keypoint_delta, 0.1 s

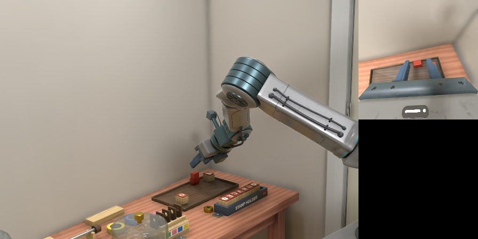R 44 601 1752, -48 66 58, 77 0 64, 42. Camera 686, -1 25 97, 100 3 0

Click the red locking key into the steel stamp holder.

R501505510486493487478492496
